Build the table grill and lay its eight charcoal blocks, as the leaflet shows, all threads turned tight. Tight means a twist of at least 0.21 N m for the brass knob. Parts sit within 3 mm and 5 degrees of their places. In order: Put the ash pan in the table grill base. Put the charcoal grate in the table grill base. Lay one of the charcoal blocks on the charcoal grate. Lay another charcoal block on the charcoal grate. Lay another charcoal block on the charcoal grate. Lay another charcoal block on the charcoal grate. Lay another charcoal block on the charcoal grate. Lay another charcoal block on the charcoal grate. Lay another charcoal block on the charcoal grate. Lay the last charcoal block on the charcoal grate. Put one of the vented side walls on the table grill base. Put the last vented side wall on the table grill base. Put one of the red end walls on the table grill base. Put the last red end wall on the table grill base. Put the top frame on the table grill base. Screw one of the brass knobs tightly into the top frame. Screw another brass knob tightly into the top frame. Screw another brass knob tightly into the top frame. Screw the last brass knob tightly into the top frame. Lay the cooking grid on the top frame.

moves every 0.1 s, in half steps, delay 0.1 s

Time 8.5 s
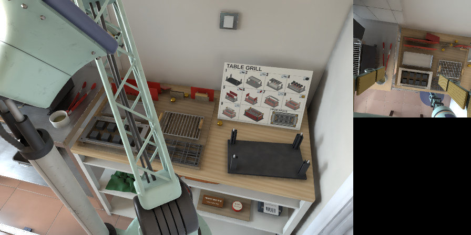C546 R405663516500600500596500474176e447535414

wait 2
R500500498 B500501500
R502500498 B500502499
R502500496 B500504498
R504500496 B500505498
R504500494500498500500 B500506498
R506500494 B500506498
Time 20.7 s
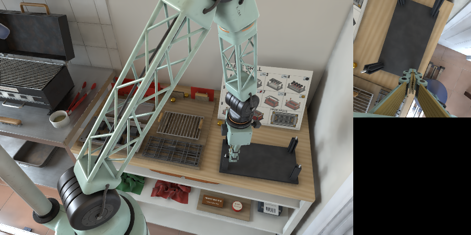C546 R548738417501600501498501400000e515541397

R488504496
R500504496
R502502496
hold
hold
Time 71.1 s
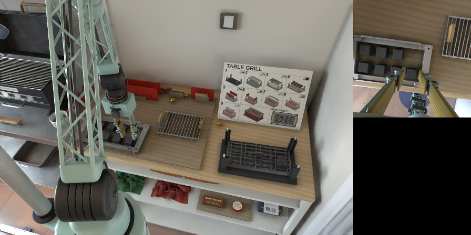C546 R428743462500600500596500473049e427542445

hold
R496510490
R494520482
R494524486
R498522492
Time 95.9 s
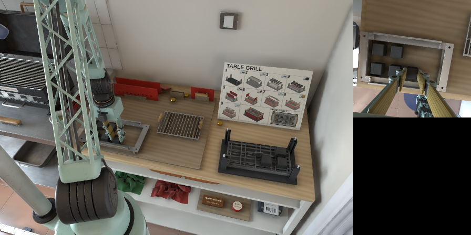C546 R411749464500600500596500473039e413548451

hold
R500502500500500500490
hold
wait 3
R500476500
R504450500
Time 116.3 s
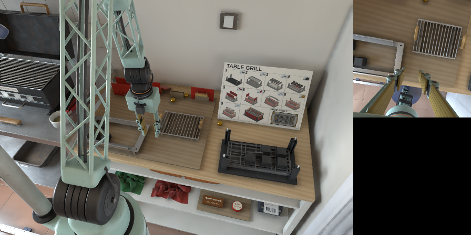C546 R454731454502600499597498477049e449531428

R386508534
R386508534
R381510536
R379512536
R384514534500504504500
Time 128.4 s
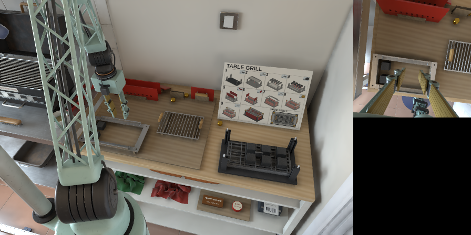C546 R414728483503600500597497474049e419535435

R381532536
R398538531
R418542525
R448544517
R474544508
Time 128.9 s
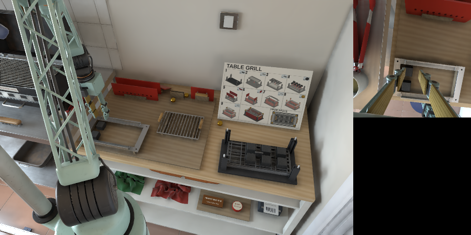C546 R388737491503600499596497473049e400544444

R494534504502500506500
R500524502
hold
R500502502
hold
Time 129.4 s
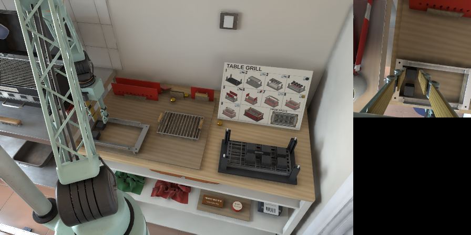C546 R386744492500600500596500473049e398549449

hold
R496510490
R492520480500498500500
R494526484
R498524494
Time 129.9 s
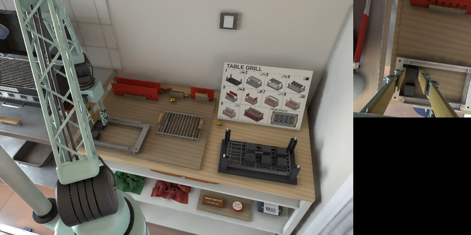C546 R385746489500600500597500474049e397550450

R500518500
R500512500
hold
R500502500
hold
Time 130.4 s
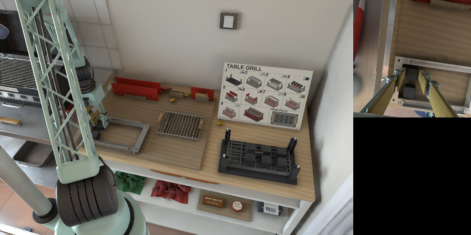C546 R385750489500600500597500474049e395553453

R500500500500500500484
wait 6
R500500500500500500490
hold
hold
hold
hold
hold
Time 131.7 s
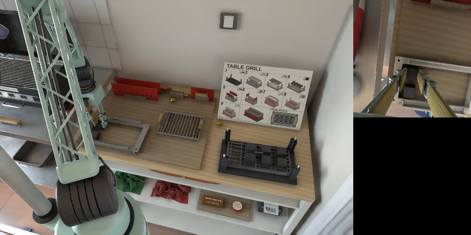C546 R385750489500600500597500474039e396553453

hold
hold
hold
R500474500
R502444498
R522418490
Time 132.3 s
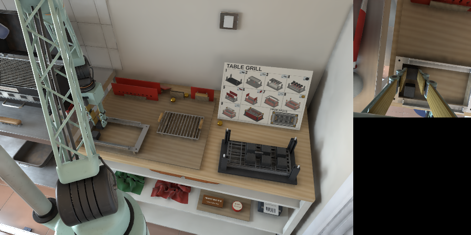C546 R385746489500600500597500474039e396552451

R546414483
R576420471
R597434463
R611450460
R617458456
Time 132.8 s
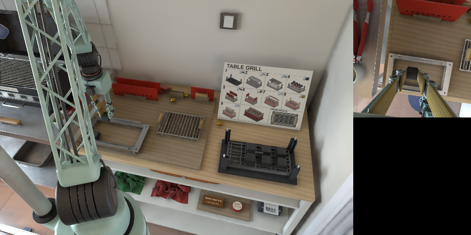C546 R402726483499600502597502474039e410535435

R619468454
R621474452
R621476454496498496500
R623480454
R623484452
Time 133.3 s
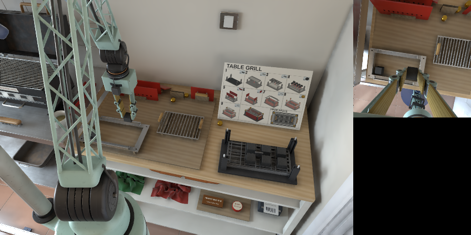C546 R434718471497600501597503475039e431526422

R623488452
R623490452
R621494452
R623496452
R623496452498498492500
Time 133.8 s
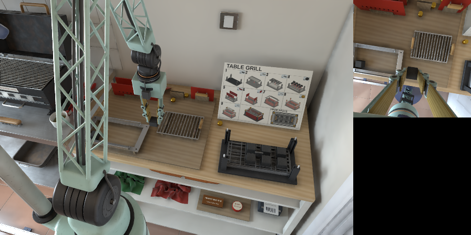C546 R466715459497600501597504475039e451523413

R625500452
R625502452
R625504454
R623504452
R623508450
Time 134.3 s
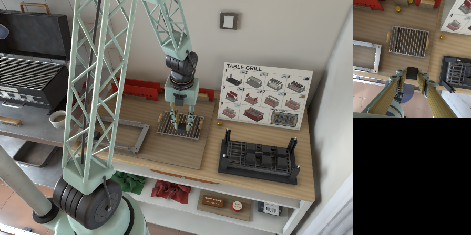C546 R498715447497600502597503476039e470523404

R623512452496500494500
R623516452
R623518452
R621524452496498494500
R617530456
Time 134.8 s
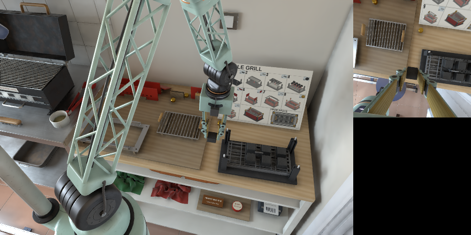C546 R530718434497600502597503477039e490528398

R605536459
R584540467
R558540477
R534538484
R516530492
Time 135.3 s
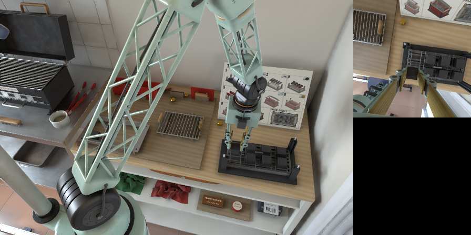C546 R552727426498600501597502477039e509537396

R506522498
R500512500
R500504500
hold
hold
R500520500
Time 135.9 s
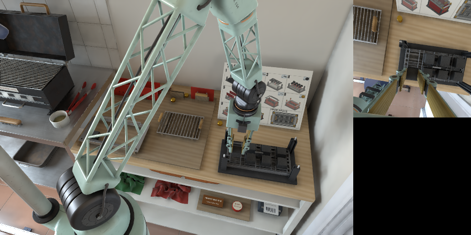C546 R553731426500600500597500477039e512540398

R500538500
R500542500
R500532500
R500522500
R500518500
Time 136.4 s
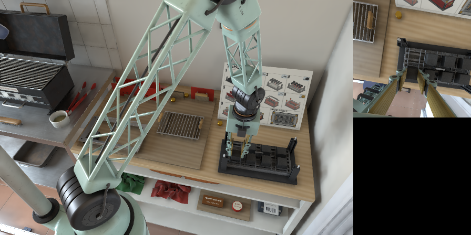C546 R553739426499600500597500477039e517545401

hold
R500502500
hold
hold
R500500500500500500510
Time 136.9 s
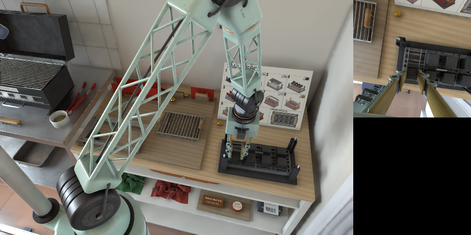C546 R553741426500600500597500477039e519546402

hold
hold
hold
hold
hold
R500482500
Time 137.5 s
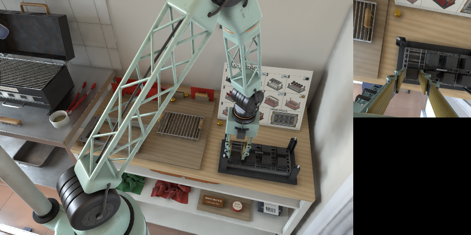C546 R553741426500600500597500477049e519546402

R496464500
R482462504
R462474511
R432482523
R404482529
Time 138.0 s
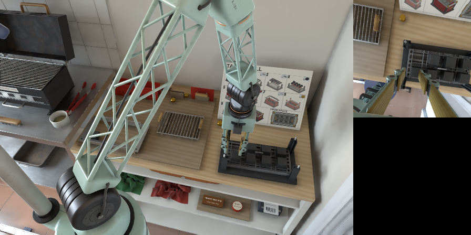C546 R548734427500600500597500477049e512541400

R384488534
R375490536500502502500
R373492536
R373494536
R373496536
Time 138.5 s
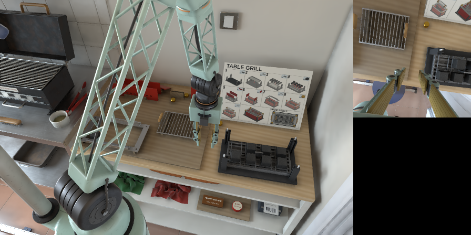C546 R517731436502600500597498476049e493534409

R373498536
R374496534
R378498534
R382500532500506506500
R386502532
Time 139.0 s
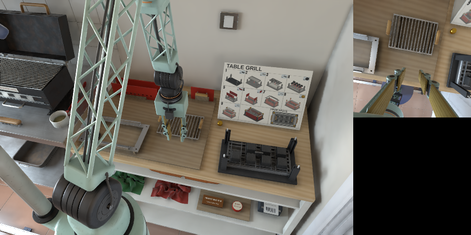C546 R483730446502600500598498478049e471531420

R386502532
R386502532
R388502532
R388502532502506504500
R386504534
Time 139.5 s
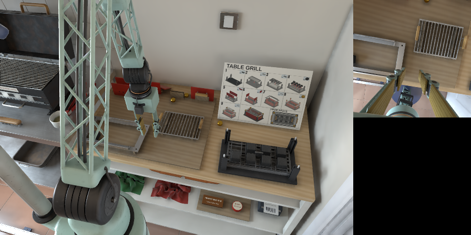C546 R453730454502600499597498477049e448531428

R384504534
R382506534
R377508536
R373510538
R371512536500506506500
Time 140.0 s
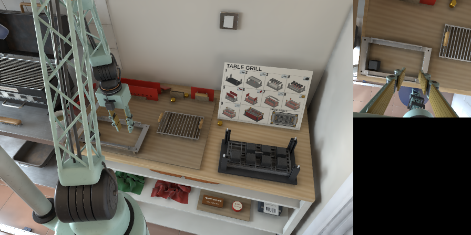C546 R421732464503600500597497476049e424533433

R371512536
R375516536
R384520532
R400522527
R424526521
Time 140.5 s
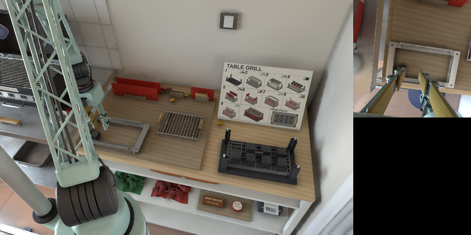C546 R390736473503600499596497473049e401538437

R454530513
R478534506
R494528504
R498518500
R500508500
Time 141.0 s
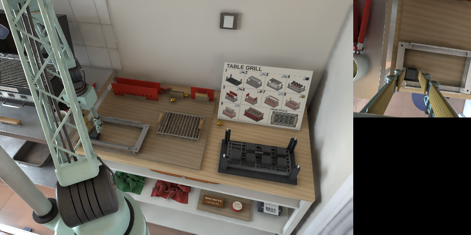C546 R381743475501600499596499474049e392545443

hold
hold
hold
R496510490
R494520482500502500500
